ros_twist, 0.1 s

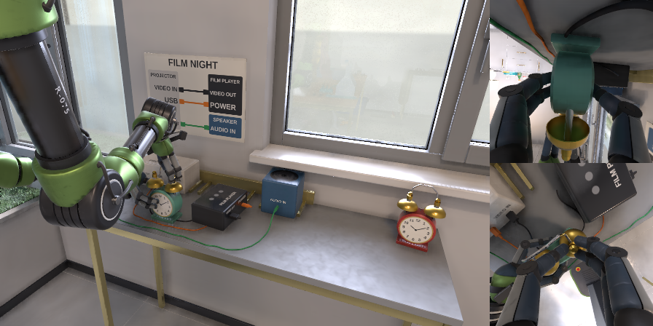R 546 12 155, 23 -9 -97, -34 -94 0, 7, tips 0 -12 146, 12 13 146, -12 11 147. L 537 64 66, 16 -90 -41, 98 17 0, 44, tips 0 31 145, 12 -30 146, -12 -30 146. Base. Camera -94 -657 578, 78 49 -38, 54 -84 2

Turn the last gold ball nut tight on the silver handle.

right_twist: {linear: {x: -0.004, y: -0.003, z: -0.003}, angular: {x: 0.01, y: 0.02, z: 1.92}}
right_gripper: {position: 0.013}
right_thumb: {thumb_x: 0.000, thumb_y: -0.012, thumb_z: 0.001}
right_index: {index_x: 0.000, index_y: 0.000, index_z: 0.000}
right_middle: {middle_x: 0.000, middle_y: 0.000, middle_z: 0.000}
left_twist: {linear: {x: 0.000, y: 0.000, z: 0.000}, angular: {x: 0.00, y: 0.00, z: 0.00}}
left_gripper: {position: 0.029}
left_thumb: {thumb_x: 0.000, thumb_y: 0.000, thumb_z: 0.000}
left_index: {index_x: 0.000, index_y: 0.000, index_z: 0.000}
left_middle: {middle_x: 0.000, middle_y: 0.000, middle_z: 0.000}
cmd_vel: {linear: {x: 0.000, y: 0.000}, angular: {z: 0.00}}
